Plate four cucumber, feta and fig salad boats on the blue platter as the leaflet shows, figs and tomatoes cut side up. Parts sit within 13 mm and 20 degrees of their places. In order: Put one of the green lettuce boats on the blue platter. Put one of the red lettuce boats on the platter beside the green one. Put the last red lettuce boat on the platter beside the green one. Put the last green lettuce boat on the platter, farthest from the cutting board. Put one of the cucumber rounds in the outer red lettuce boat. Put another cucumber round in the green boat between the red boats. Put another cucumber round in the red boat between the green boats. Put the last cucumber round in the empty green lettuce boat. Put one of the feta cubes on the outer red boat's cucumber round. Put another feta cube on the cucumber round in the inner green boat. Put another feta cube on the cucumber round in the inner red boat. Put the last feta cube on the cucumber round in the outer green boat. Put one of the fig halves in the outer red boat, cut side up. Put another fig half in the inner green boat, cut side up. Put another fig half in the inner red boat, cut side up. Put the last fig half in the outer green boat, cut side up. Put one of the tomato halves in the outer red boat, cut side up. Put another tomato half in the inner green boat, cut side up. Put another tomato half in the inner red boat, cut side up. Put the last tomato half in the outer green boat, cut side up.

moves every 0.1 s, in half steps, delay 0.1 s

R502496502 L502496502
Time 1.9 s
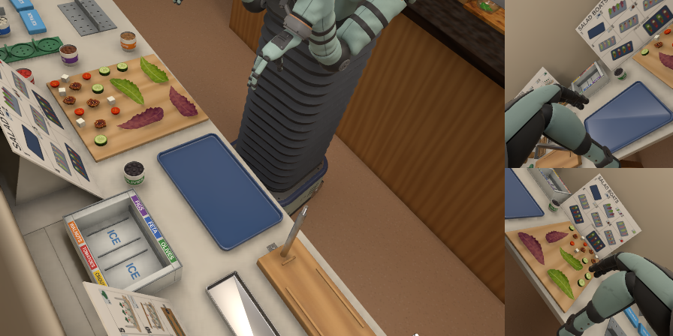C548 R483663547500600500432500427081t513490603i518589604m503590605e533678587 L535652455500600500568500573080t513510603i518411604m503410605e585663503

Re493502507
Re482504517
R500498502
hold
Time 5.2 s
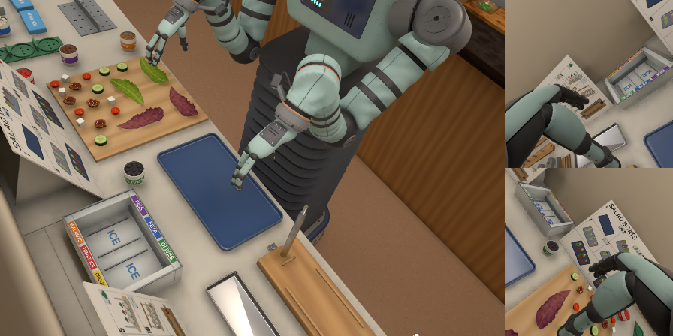C548 R477663476500600500432500427081t513490603i518589604m503590605e525678518 L528652384500600500569500573080t513510603i518411604m503410605e580664430

L552498452e552504444
L568498437e574500428
L579496430e590494422
L582496429e580492438
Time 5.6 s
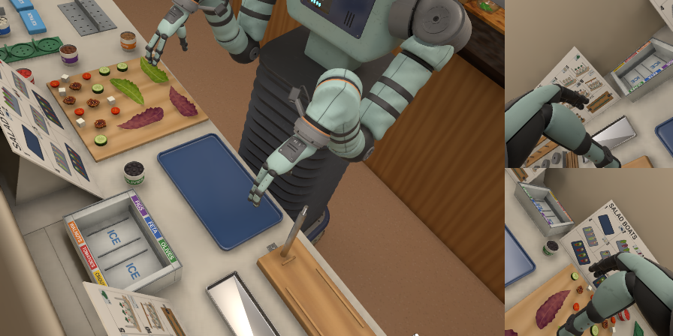C548 R477663476500600500432500427081t513490603i518589604m503590605e525678518 L538652374500600500568500573080t513510603i518411604m503410605e590664420

L580496427
L578496428
L577496430
L573496435
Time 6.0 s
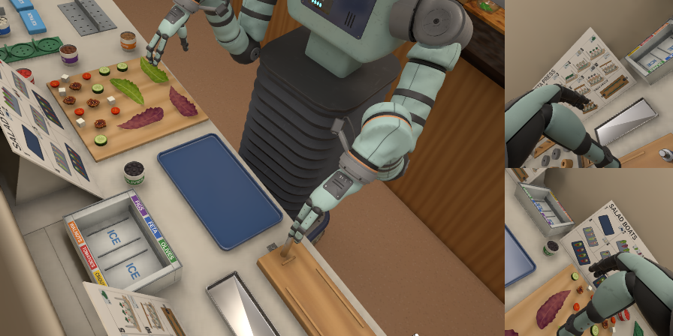C548 R477663476500600500432500427081t513490603i518589604m503590605e526678517 L556652357500600501569500573080t513510603i518411604m503410605e605662409

L561496447
L543498463
L522498483
hold
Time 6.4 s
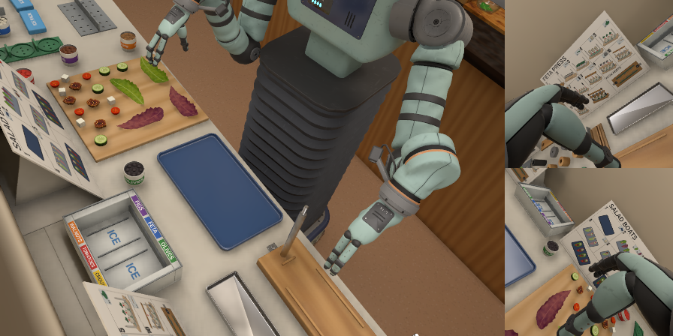C548 R477663476500600500432500427081t513490603i518589604m503590605e525678517 L570652344500600501569500573080t513510603i518411604m503410605e614659404

hold
hold
hold
hold
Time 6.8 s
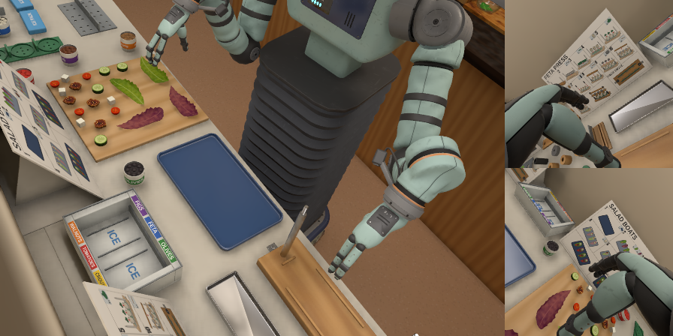C548 R477663476500600500432500427081t513490603i518589604m503590605e525678517 L570652344500600500569500573080t513510603i518411604m503410605e614659404

L501494504
L501492506
hold
hold
hold
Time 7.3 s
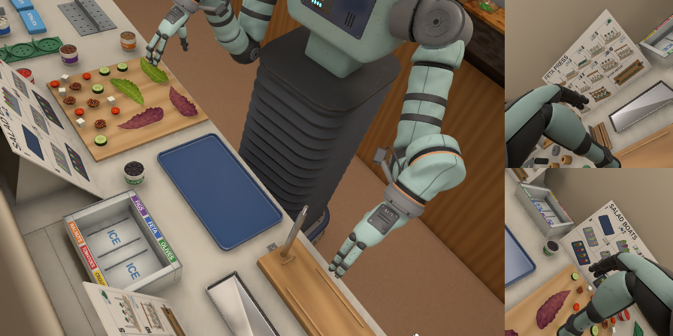C548 R477663476500600500432500427081t513490603i518589604m503590605e525678517 L570652344500600500568500573080t513510603i518411604m503410605e614659404

R500498502
R497498496498498500500
R494500489496496503500e475502524
R491502481494494503500e459504540
R488508473494492503500e445502555
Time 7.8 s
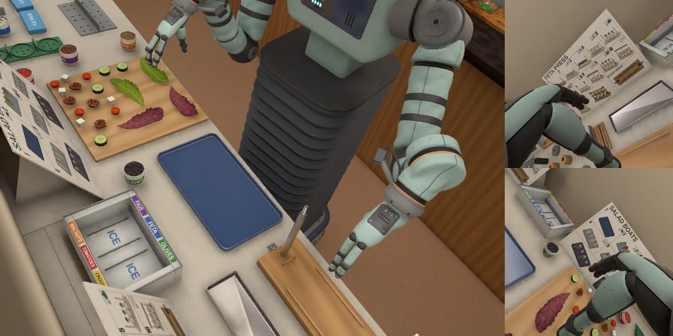C548 R476663474499600499433498426081t513490603i518589604m503590605e521679522 L570652344500600500568500573080t513510603i518411604m503410605e614658404

R487516470494490503500e433498569
R485528470492488503500e425490584
R484540476494488501500e419478595
R480554487496488499500e416464603
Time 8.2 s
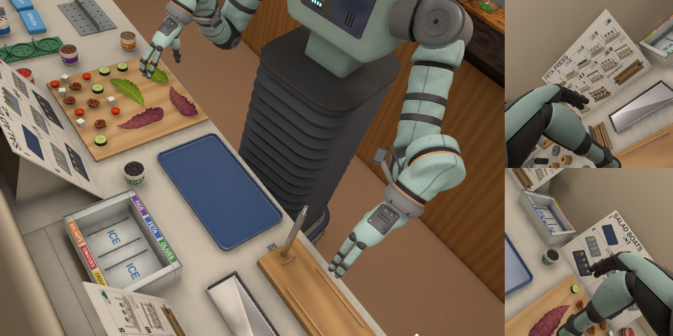C548 R473669466496600495439494421081t513490603i518589604m503590605e504676539 L570652344500600500568500573080t513510603i518411604m503410605e614658404

R474568502497488496500e419450609
R466576519499492496500e421434609
R458580541499496494500e429418606
R450578560501500494500e440408600
